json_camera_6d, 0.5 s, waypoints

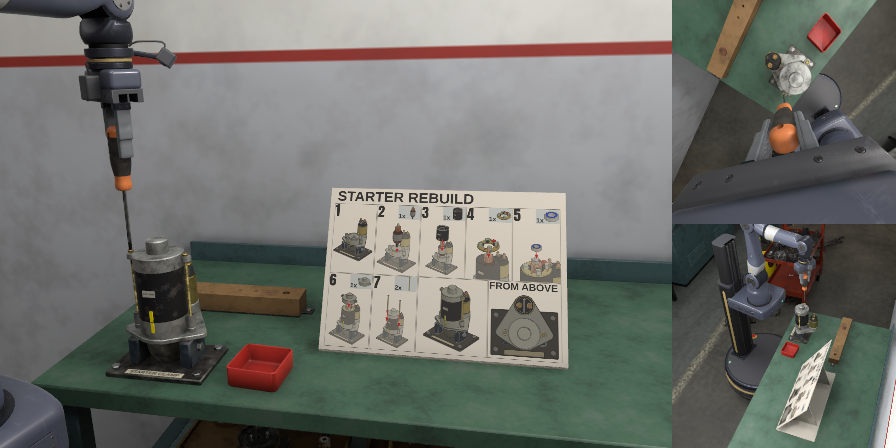R -338 -118 908, 2 96 27, 65 20 -73, 31. Camera 495, -2 -96 -27
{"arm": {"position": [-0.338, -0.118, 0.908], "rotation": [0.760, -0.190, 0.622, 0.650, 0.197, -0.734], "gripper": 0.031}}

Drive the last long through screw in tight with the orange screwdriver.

{"arm": {"position": [-0.337, -0.113, 0.906], "rotation": [0.884, 0.113, -0.453, -0.466, 0.247, -0.849], "gripper": 0.023}}
